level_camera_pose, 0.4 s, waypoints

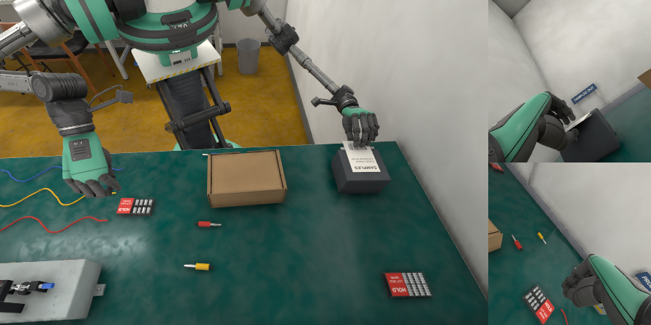R -304 451 257, -6 100 -2, 31 0 -95, 0, tips 14 40 124, 21 49 125, 4 50 125, -13 51 121, -28 53 109. L 328 526 441, 0 47 -88, 0 88 47, 15, tips 15 -31 124, 21 -61 125, 4 -61 125, -13 -62 122, -28 -63 109. Base. Camera 606, -1 81 58, 100 1 0
R424613314494600498531500405000t500500500i500500500m500500500r500500500l500500500 L582631360500547412500588547015t500500500i500500500m500500500r500500500l500500500 B500500500

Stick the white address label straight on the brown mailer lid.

Rt500503499i500502500l500500499 L582631360500547412500588547001t499493500i500509500m500508500r500508500l500509500
